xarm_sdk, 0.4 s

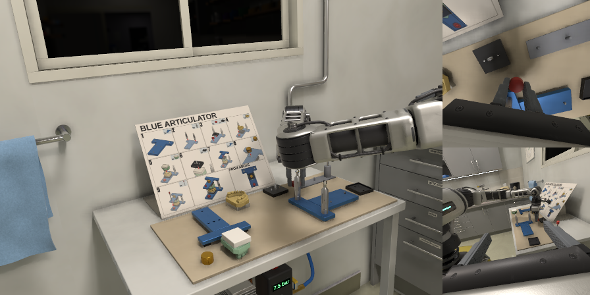R 342 -116 270, 0 99 -15, 100 1 6, 110. L 482 293 56, 0 0 -100, -42 -91 0, 29. Base. Camera -372 860 474, 90 -34 -28, -38 -92 -8
right.set_servo_cartesian([341.7, -116.0, 269.6, 158.3, -80.9, 112.1])
right.set_gripper_position(850)
left.set_servo_cartesian([481.7, 292.9, 56.0, 179.9, 0.2, -24.9])
left.set_gripper_position(221)
base.move(0.0, 0.0, 0.0)

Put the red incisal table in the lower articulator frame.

left.set_servo_cartesian([450.0, 254.5, 69.4, 180.0, 0.3, -24.7])
left.set_gripper_position(146)
base.move(-0.2, 0.0, 0.0)
